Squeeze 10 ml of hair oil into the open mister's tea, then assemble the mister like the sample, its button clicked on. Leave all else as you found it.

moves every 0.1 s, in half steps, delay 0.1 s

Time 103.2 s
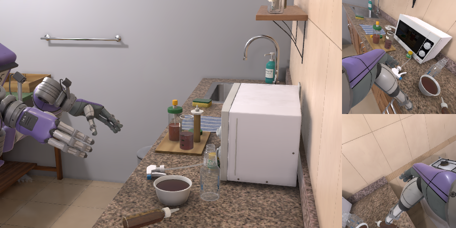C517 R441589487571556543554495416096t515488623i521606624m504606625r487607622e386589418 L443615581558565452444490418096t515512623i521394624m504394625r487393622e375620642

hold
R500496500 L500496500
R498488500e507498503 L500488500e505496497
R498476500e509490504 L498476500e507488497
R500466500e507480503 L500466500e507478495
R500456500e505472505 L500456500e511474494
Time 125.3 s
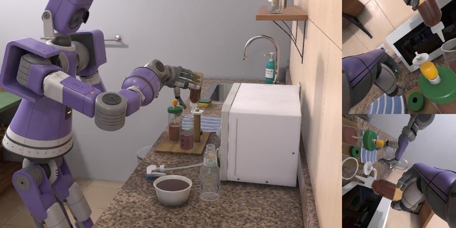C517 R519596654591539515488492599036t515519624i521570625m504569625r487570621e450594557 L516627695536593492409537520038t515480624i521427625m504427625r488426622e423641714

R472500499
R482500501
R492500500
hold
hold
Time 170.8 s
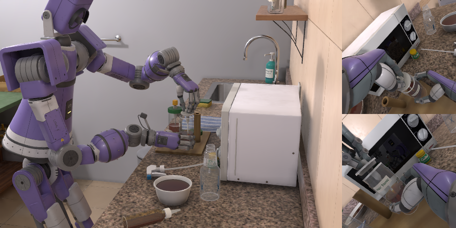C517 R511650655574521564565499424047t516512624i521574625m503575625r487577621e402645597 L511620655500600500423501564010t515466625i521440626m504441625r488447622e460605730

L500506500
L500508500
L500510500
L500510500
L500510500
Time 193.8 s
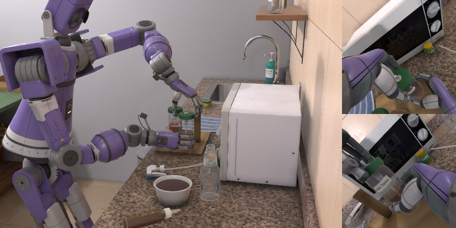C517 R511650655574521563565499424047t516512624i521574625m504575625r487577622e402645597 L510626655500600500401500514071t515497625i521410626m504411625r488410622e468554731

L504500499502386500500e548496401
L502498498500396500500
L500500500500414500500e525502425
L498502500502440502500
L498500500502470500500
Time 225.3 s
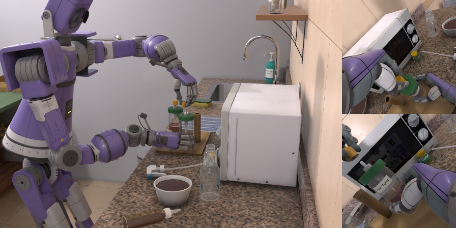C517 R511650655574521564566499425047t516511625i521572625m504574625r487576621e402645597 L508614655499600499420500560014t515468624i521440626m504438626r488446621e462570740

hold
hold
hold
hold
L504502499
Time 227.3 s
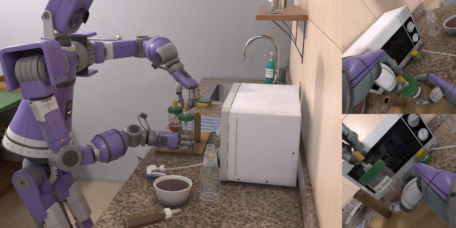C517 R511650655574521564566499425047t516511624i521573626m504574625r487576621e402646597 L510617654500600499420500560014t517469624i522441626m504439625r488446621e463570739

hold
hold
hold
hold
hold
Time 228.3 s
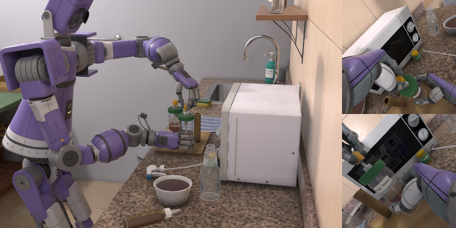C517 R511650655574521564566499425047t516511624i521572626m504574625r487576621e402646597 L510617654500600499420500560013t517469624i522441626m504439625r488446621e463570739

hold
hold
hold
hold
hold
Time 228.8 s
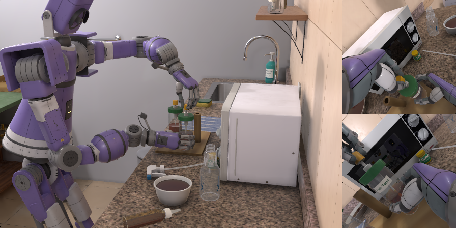C517 R511650655574521564566499425047t516511625i521573626m504574625r487576621e402646597 L510617654500600499420500560013t516468624i522441626m504439626r488446621e463570739

hold
hold
hold
hold
hold
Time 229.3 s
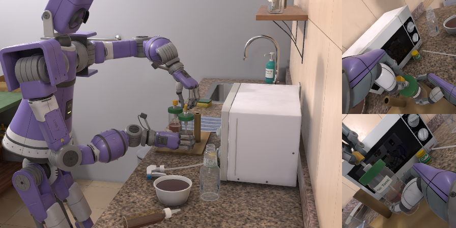C517 R511650655574521564566499425047t516511624i521573626m504574625r487576621e402646597 L510617654500600499420500560013t516468624i522441626m504439626r488446621e463570739

hold
hold
hold
hold
hold
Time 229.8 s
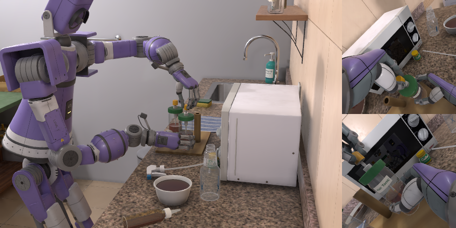C517 R511650655574521564566499425047t516511624i521573626m504574625r487576621e402646597 L510617654500600499420500560013t516468624i522441626m504439626r488446621e463570739

hold
hold
Lt501484495i499511496m501506497
hold
hold
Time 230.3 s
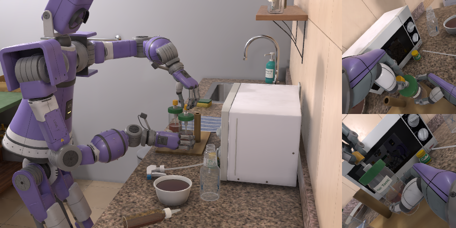C517 R511650655574521564566499425047t516511625i521573626m504574625r487576621e402646597 L510617654500600499420500560013t516468624i522441626m504439626r488446621e463570739

hold
hold
hold
L498500502
L496500501
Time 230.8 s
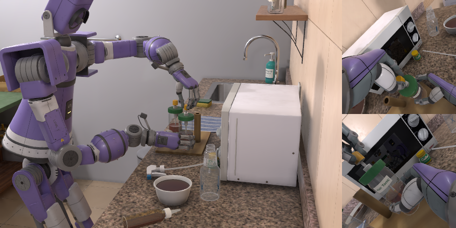C517 R511650655574521564566499425047t516511624i521572626m504574625r487576621e402646597 L510617654500600499420500560013t516468624i522441626m504439625r488445621e463570739

L496500501
L498504502
L500506500
L500508500
L500508500
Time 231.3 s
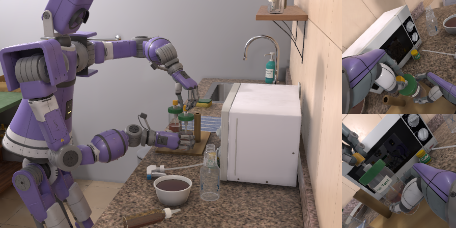C517 R511650655574521564566499425047t516511624i521572626m504574625r487576621e402646597 L510618654500600499420500560013t516468624i522441626m504439625r488446621e462571740

L500508500
L500508500
L500510500
L500500500
hold
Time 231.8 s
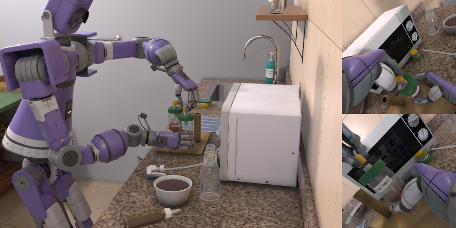C517 R511650655574521564566499425047t516511624i521573626m504574625r487576621e402646597 L509619654500600499420500560013t516468624i522441625m504439625r488446621e462571740

hold
hold
hold
hold
hold
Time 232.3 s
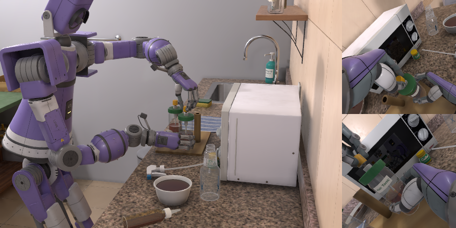C517 R511650655574521564566499425047t516511624i521572626m504574625r487576621e402646597 L509618654500600499420500560013t516468624i522441625m504439625r488446621e462571740

Lt502475490i498516493m500509496
L500502500t502470487i498519492m500510496
Lt503469487m501511496
L500504500t502474490i499517493m501510496
L500506500t502472488i500519492m501511495
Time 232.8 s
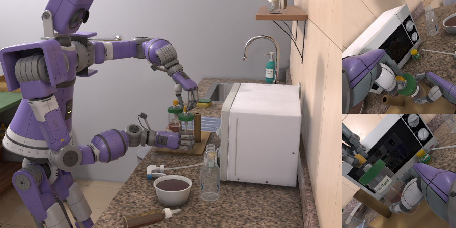C517 R511650655574521564566499425047t516511624i521572626m504574625r487576621e402646597 L509618654500600499420500560012t516467624i520441625m504439625r488446621e462571740

L500510500t503470487i500520492
L500514500
L500516500
L500520502i496514493m501513495
L502518502t500475489i497507497m502518493r500501500
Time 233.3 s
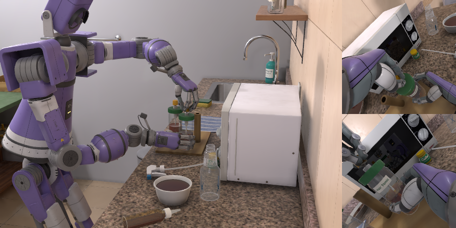C517 R512650655574521564566499425047t516511624i521573626m504574625r487576621e402646597 L509620654500600499420501560003t518462622i523452622m503436626r488446621e462572740

L500518502
L502518502t501475488i498508496m501515494
L502516502i499511495m500512495r500502500
L499518504m500512496
L500510502t502479490
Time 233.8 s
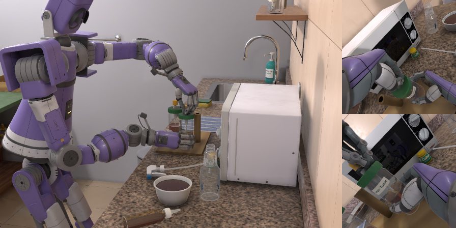C517 R511650655574521564566499425047t514511624i521572626m504574625r487576621e402646597 L510623654500600499420501561000t516456621i522448623m505446623r488447621e463573740

Li497513494r500501500
Lt502479490i497514494m500506498r500502500
hold
hold
Lt503480490m500506498r500501500
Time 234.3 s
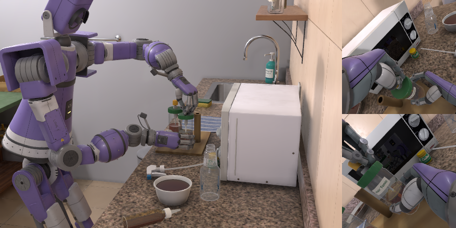C517 R511650655574521564566499425047t514511624i521572626m504574625r487576621e402646597 L509623654500600499420501561000t515451620i525450623m505447623r488450621e463573740

Lm500507498r500501500
Li495512495r500501500
Lt500510506i496498503m500497502r500499500
Lt500507503i496497501m500499500r500500501
Lt502495498i495502498m500504498
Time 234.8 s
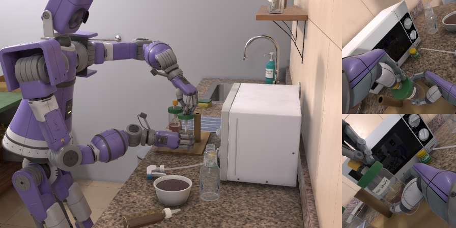C517 R511650655574521564566499425047t514511624i521572626m504574625r487576621e402646597 L509623654500600499420501561000t514448620i524453625m504446625r488450621e463573740

Lt505483490i497511493m500509496r501504498
Lt506483490m501509496r501505497
Lt506483490i499512494
hold
hold
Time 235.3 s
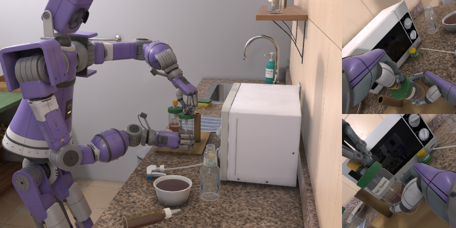C517 R511650656574521564566499425047t514511624i521572626m504574625r487576621e402646597 L509623654500600499420501561000t513448619i521453623m504446624r488452621e463573740

hold
Lr500502499
hold
hold
hold
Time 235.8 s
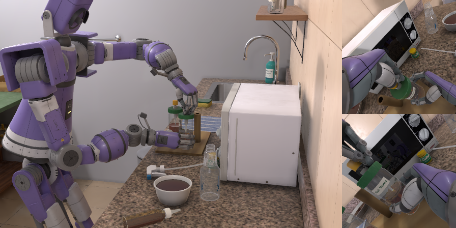C517 R511650656574521564566499425047t514511624i521572626m504574625r487576621e402646597 L509623654500600499420501561000t513447619i521453623m504446624r488452621e463573740

hold
hold
hold
hold
hold
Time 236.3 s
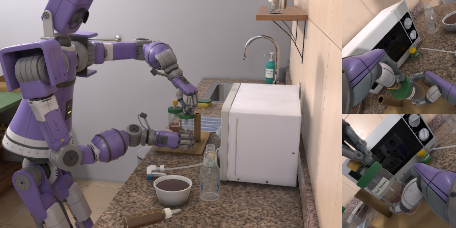C517 R511650656574521564566499425047t514511624i521572626m504574625r487576621e402646597 L509623654500600499420501560000t513447619i521453623m504446624r488452621e463573740

hold
hold
hold
hold
hold
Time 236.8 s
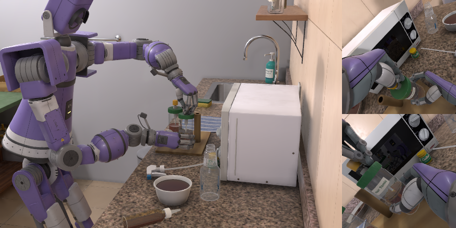C517 R511650656574521564566499425047t514511624i521572626m504574625r487576621e402646597 L509623654500600499420501560000t513447619i521453623m504446624r488452621e463573740

hold
hold
hold
hold
hold
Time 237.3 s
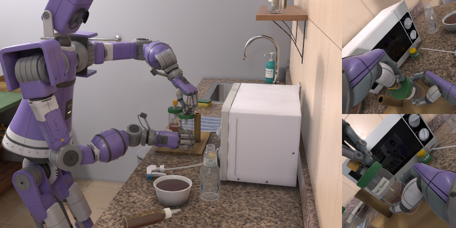C517 R511650656574521564566499425047t514511624i521572626m504574625r487576621e402646597 L509623654500600499420501560000t513447619i521453623m504446624r488452621e463573740

hold
hold
hold
hold
hold
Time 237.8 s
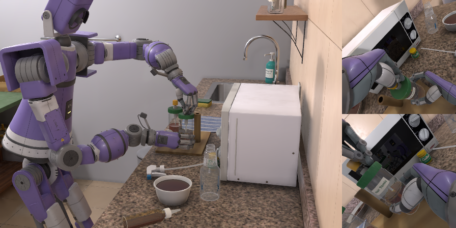C517 R511650656574521564566499425047t514511624i521572626m504574625r487576621e402646597 L509623654500600499420501560000t513447619i521453623m504446624r488452621e463573740

hold
hold
hold
hold
hold
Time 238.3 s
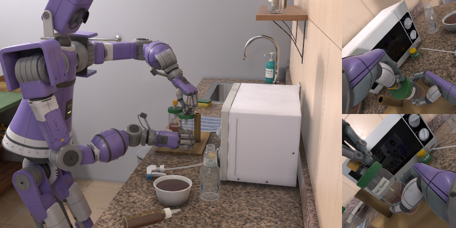C517 R511650656574521564566499425047t514511624i521572626m504574625r487576621e402646597 L509623654500600499420501560000t513447619i521453623m504446624r488452621e463573740

hold
hold
hold
hold
hold
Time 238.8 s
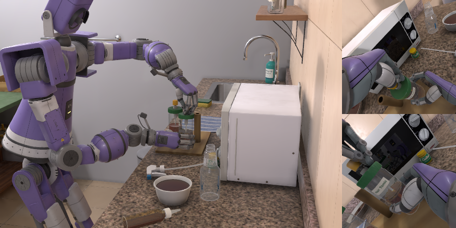C517 R511650656574521564566499425047t514511624i521572626m504574625r487576621e402646597 L509623654500600499420501560000t513447619i521453623m504446624r488452621e463573740

hold
hold
hold
hold
hold
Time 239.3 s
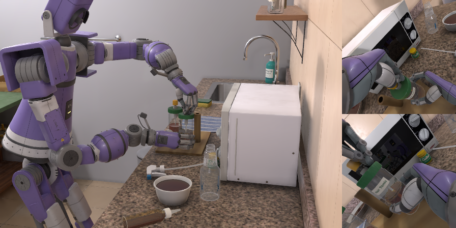C517 R511650656574521564566499425047t514511624i521572626m504574625r487576621e402646597 L509623654500600499420501560000t513447619i521453623m504446624r488452621e463573740

hold
hold
hold
hold
L500506502t505484491i498510495r500501499
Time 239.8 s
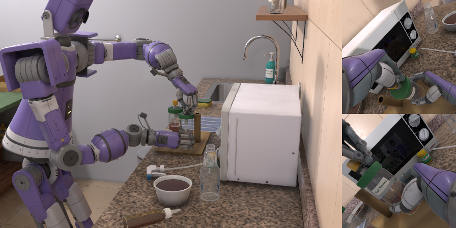C517 R511650656574521564566499425047t514511624i521572626m504574625r487576621e402646597 L509623654500600499420501560000t513447619i521453623m504446624r488452621e463573740

L500504500t504494496i499502498m500502498r500495500
L500502500t503516503i501486502m500490500r499488501
L500502500t504530506i501479503m500485501r499479501
L500498500t503532506i501475503m500488501r500485500
L500498500i500478503m500488501r501490500
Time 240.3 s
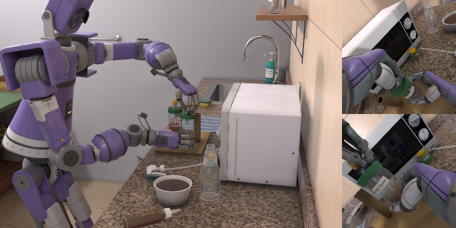C517 R512650655574521564566499424047t516511624i521572626m504574625r487576621e402646597 L509623653500600499420500560011t513463623i520441624m504434625r487435622e463573739

L495496493t501510500m500494500r501493500
L490496486t501503500i500497500r500495500
L490494486
L494496491
L496496497
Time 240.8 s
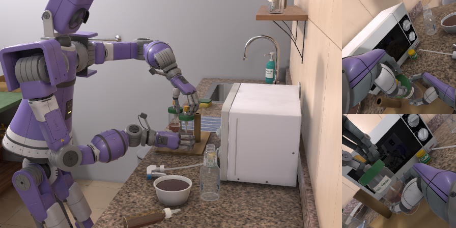C517 R511650655574521564566499425047t516511624i521572626m504574625r487576621e402646597 L508621651500600499420500560039t515480624i521426625m503426625r487426621e464573738

L498496500
L500480500
L502462502498502500500
L502456511489508492500
L504462519478514486500
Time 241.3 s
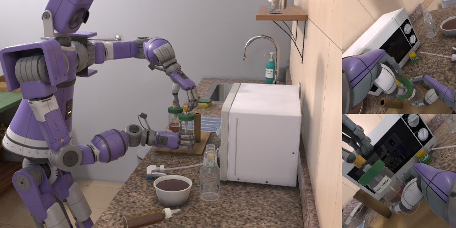C517 R511650655574521564566499425047t516511624i521572626m504574625r487576621e402646597 L508616651501600498421502561039t515480624i521426625m503426625r487426621e464571738

L506474523471518482500
L508482524467518479500
L508488522473514483500
L505492515480510488500
L503496507489506494500
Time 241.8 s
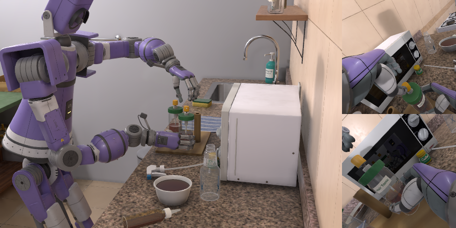C517 R511650655574521564566499425047t516511624i521572626m504574625r487576621e402646597 L510610656515595473433530568039t515480624i521426625m503426625r487426621e451573750

L502500502
hold
hold
hold
hold
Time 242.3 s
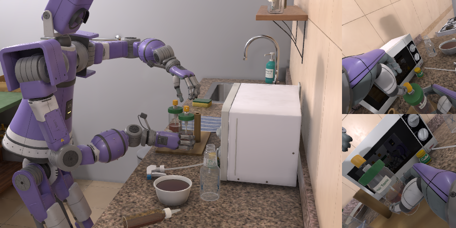C517 R511650655574521564566499425047t516511624i521572626m504574625r487576621e402646597 L510609656516594470435533568039t515480624i521426625m503426625r487426621e448573752

hold
hold
hold
Lt502499500i501498500
Lt523487499i501488501m500491502r500497501
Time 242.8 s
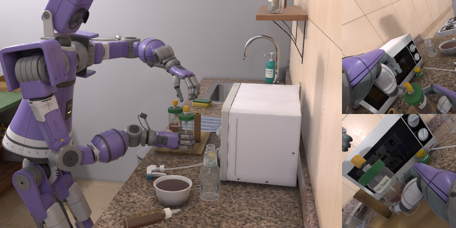C517 R511650655574521564566499425047t516511624i521572626m504574625r487576621e402646597 L510609656516594470435533568039t515480624i521426625m503426625r487426621e448573752

Lt545467489i503460493m500474503r499484502
Lt549448472i504443480m500440492r497457496
Lt527438458i505448474m501438482r496442483
Lt495444458i503473482m501452475r497454480
Lt484465474i501491492r498476484
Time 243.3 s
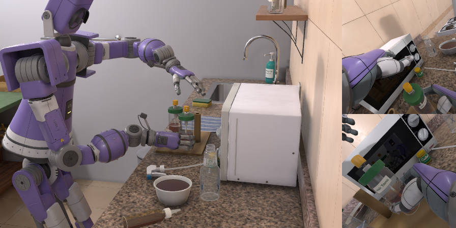C517 R511650655574521564566499425047t516511624i521572626m504574625r487576621e402646597 L510609656516594470435533568042t572420592i526364605m504362616r484374614e448573752

Lt493488489i499500500m500492492
Lt499504504i495513512m500513510r500503502
Lt498520513i491545525m499560521r502534517
Lt486533514i492575523m501597495r505581505
Lt473542505i496571511m502587461r507590465
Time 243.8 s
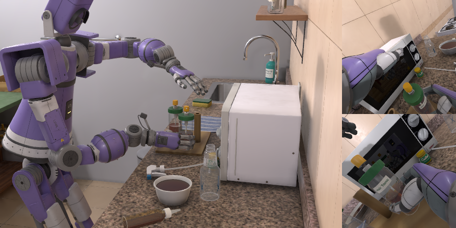C517 R511650655574521564566499425047t516511624i521572626m504574625r487576621e402646597 L510609656516594470435533568006t557409585i519389622m504389624r484382616e448573752

Lt470539494m502546454r505560447
Lt479526493m501512474r503519462
Lt489511495i500504499m501502492
Lt495504498i500503499m500500495r500500495
L500504500t498502498i500504499
